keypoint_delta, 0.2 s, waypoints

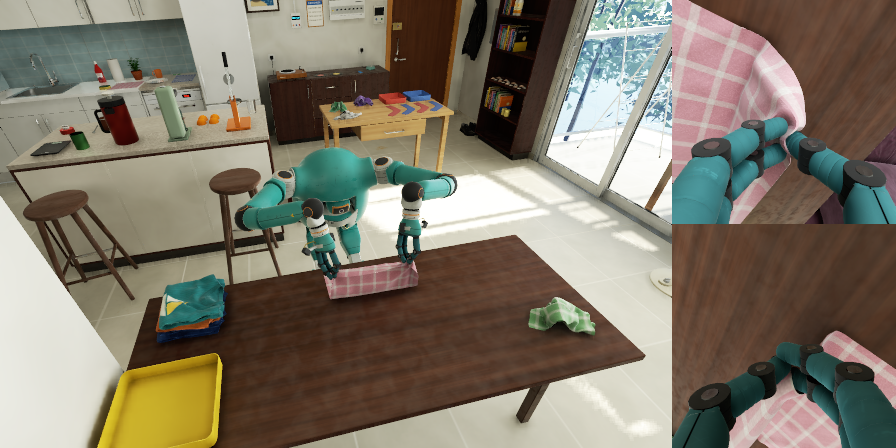R -46 805 851, 24 92 -32, -67 40 63, 0, tips 0 -3 144, 12 2 146, -12 7 146. L 215 801 909, -6 92 -38, 54 -29 -79, 0, tips 0 8 146, 12 -5 147, -12 -5 146. Base. Camera 959, -3 58 82, 100 5 0

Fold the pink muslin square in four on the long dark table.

R501503495499500499499500499t500509495i500494497m500493497 L502504495499499500499499500t500488495i500510496m500508496 B500500500
